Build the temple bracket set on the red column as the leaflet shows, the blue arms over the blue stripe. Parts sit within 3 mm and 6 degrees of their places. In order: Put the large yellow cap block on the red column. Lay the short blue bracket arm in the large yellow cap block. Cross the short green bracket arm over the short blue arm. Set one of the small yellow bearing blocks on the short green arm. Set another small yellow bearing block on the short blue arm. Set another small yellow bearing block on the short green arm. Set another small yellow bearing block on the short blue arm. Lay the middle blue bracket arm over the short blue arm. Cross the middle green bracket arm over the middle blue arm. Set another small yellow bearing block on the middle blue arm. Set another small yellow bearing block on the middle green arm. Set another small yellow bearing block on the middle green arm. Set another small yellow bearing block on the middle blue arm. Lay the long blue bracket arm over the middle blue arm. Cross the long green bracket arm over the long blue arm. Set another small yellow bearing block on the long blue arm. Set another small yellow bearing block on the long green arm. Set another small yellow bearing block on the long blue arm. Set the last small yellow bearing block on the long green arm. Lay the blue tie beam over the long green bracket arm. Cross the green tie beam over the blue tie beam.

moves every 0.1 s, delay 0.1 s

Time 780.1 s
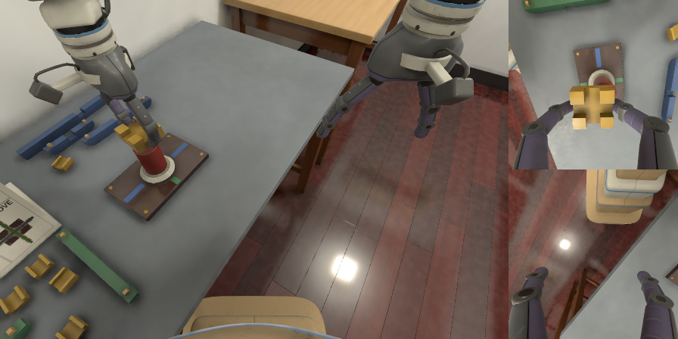C555 R545565316500600500400500501126t500426646i500574647e588485281 L449577327500600500420500560050t500533646i500466647e411493289 E500554

L495506504501496500500
L499505500
L500503499
L500501499
hold
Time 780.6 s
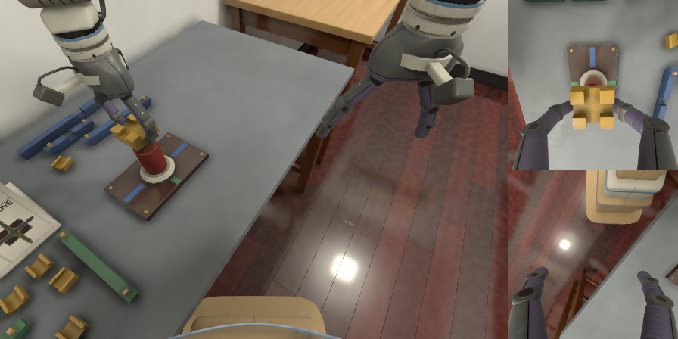C555 R545565315500600500400500501126t500426646i500574647e588485281 L446580330500600500415500553050t500533646i500466647e410496290 E500554

hold
L501499498
hold
hold
L500501500
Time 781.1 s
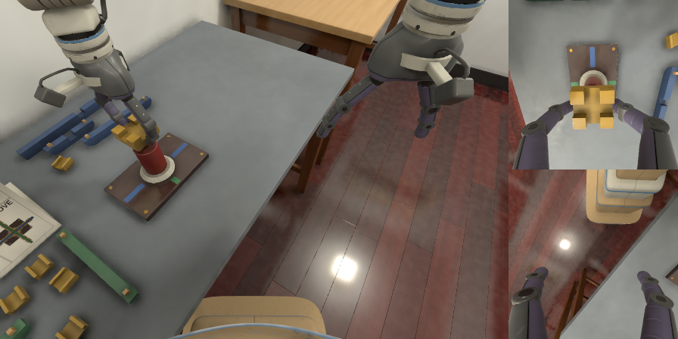C555 R545565316500600500400500501126t500426646i500574647e588485281 L446580330500600500415500553050t500533646i500466647e410496290 E500554

L500503501
L500504500499500500500
L500504499
L500504499
L500504499
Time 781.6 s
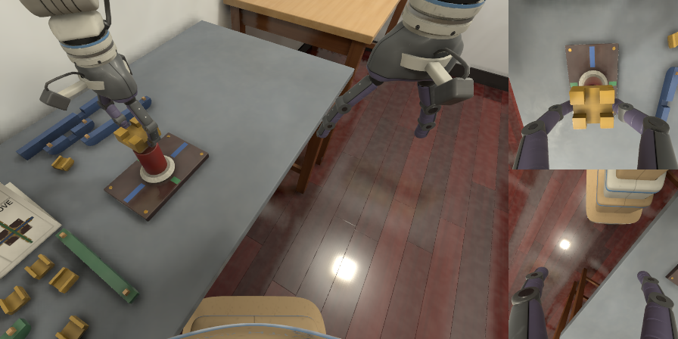C555 R545565316500600500400500501126t500426646i500574647e588485281 L446582330500600499415500553050t500533646i500466647e410497291 E500554

L500504499
L500504499
L500503499
L500502499
hold
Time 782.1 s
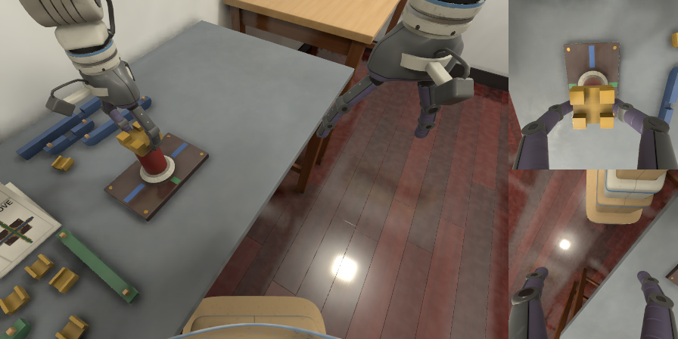C555 R545565316500600500400500501126t500426646i500574647e588485281 L446585330500600499415500553050t500533646i500466647e410499292 E500554

L500500498
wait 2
Lt500488497i500519495
Lt500496499i500507499
Lt500501500i500499500
Lt500503500i500497500
Lt500505500i500495500
Lt500507500i500493500
Lt500505500i500495500
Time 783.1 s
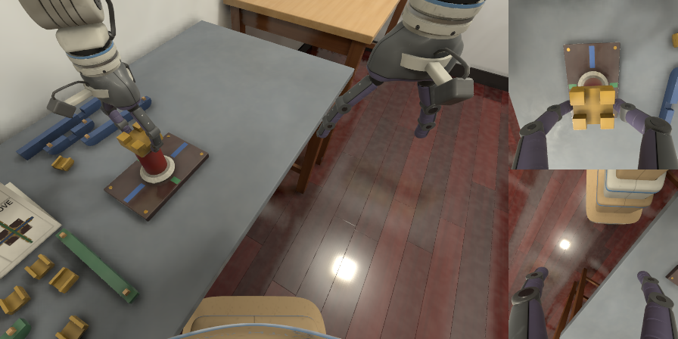C555 R545565316500600500400500501126t500426646i500574647e588485281 L446586330500600499415500553057t500537646i500463647e410499292 E500554

Lt500502500i500498500
hold
hold
L500495499
L500490499
L500483499500499500500
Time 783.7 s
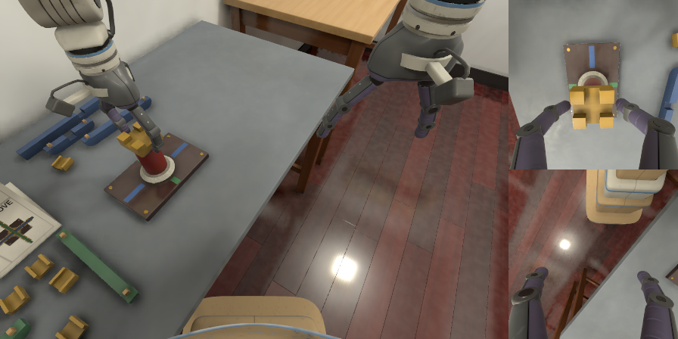C555 R545565316500600500400500501126t500426646i500574647e588485281 L446585330500600499415500553065t500541646i500459647e410499292 E500554

L498478500500496500500t500494500i500506500
L490477501500489500500t500488500i500512500
L482478503500481500500t500488500i500512500e497489491
L476481505500474500500t500488500i500512500e497489490
L474482506501470500500t500498500i500503500e496492492
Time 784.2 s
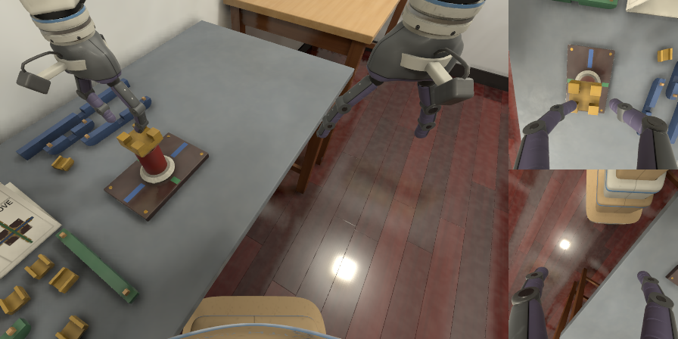C555 R545565316500600500400500501126t500426646i500574647e588485281 L441574332500600499406501535044t500530646i500470647e409494289 E500554

L474486506500469500500t500493498i500511497e496495494
L474488506500469500500t500498500i500503500e497496496
L474491505500468501500t500492498i500510497e497500499
L475494505500468501500t500500501i500499501e496503501
L475498505500468500500t500496499i500506499e497503501
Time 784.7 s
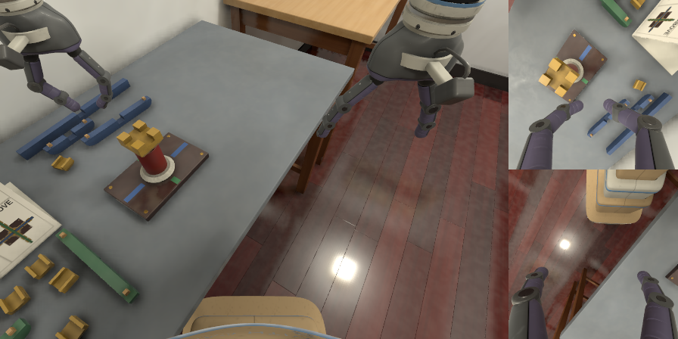C555 R545565316500600500400500501126t500426646i500574647e588485281 L427568335501600500402500479025t500521645i500480645e406491285 E500554

L475500505500468500500t500502501i500497502e497502500
L476502505500468501500t500502501
L478503504500468501500
L478506504500468501500
L478508504501468501500
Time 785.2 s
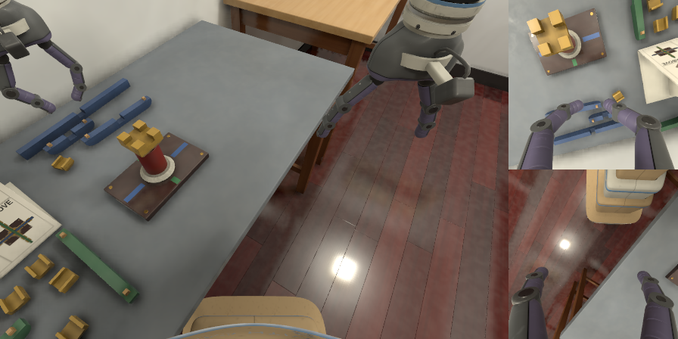C555 R545565316500600500400500501126t500426646i500574647e588485281 L414570339501600499431500428029t500523646i500478647e402493285 E500554

L479510504501468500500
L480511504500468500500e496510505
L481511504500469500500e499508505
L482512504500468501500e499511506
L482514504500468501500e497515507
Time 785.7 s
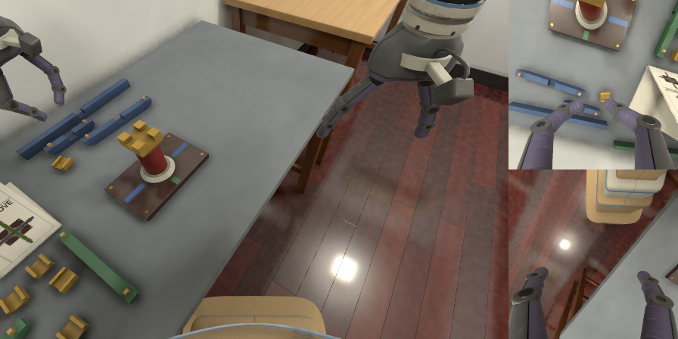C555 R545565315500600500400500501126t500426646i500574647e588485281 L403576342501600500482500402029t500523646i500478647e398498287 E500554

L482514504500469501500
L481515504501468500500
L481516503501468500500
L480518504500468500500
L481519504500468501500
